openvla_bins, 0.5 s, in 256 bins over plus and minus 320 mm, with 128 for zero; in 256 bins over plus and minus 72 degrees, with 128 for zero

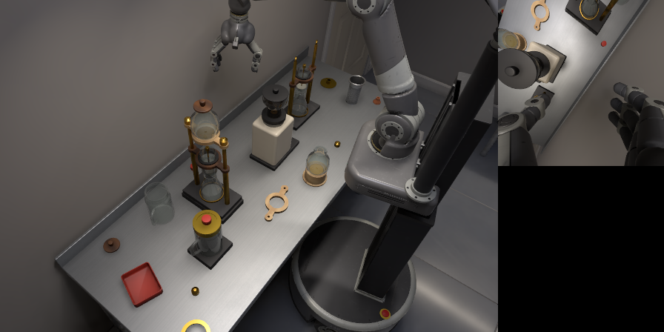R -46 -364 1424, -8 63 78, -99 -15 3, 110, tips 0 -68 176, 30 66 178, 0 65 178, -30 66 178. Base. Camera 2064, 1 -64 -77

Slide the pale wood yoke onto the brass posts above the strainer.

133 179 112 127 126 123 186 128 128 128 128 128 128 128 128 128 128 128 128 128 128 128
